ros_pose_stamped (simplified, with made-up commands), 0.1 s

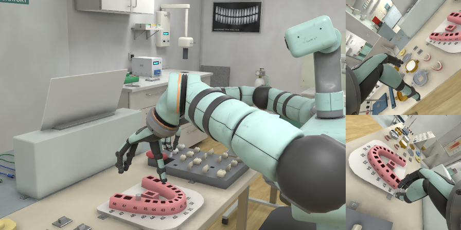R 584 -140 137, 0 0 -100, 23 97 0, 10, tips 12 27 104, 20 49 104, 5 51 105. L 348 371 267, 0 0 -100, -100 0 0, 81, tips 13 10 103, 18 -89 104, 3 -90 105. Base. Camera -63 947 556, 50 -84 -23, -86 -52 2
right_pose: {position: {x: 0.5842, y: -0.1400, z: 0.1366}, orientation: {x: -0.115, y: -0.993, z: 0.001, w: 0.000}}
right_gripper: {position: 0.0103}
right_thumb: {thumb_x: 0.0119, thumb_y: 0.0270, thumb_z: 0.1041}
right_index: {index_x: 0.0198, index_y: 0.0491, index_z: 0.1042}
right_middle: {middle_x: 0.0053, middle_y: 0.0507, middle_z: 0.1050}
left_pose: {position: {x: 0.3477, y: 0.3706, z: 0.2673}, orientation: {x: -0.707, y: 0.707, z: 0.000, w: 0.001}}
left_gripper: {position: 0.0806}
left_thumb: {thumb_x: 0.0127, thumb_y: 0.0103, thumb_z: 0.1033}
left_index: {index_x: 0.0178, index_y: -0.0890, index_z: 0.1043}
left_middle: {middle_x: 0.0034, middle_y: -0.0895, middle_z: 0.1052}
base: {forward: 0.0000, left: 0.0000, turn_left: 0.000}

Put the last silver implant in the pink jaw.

right_pose: {position: {x: 0.5736, y: -0.1115, z: 0.1373}, orientation: {x: -0.037, y: -0.999, z: 0.001, w: 0.001}}
right_gripper: {position: 0.0000}
right_thumb: {thumb_x: 0.0129, thumb_y: 0.0370, thumb_z: 0.1011}
right_index: {index_x: 0.0188, index_y: 0.0462, index_z: 0.1039}
right_middle: {middle_x: 0.0049, middle_y: 0.0441, middle_z: 0.1023}
left_pose: {position: {x: 0.3477, y: 0.3705, z: 0.2671}, orientation: {x: -0.707, y: 0.707, z: -0.001, w: 0.000}}
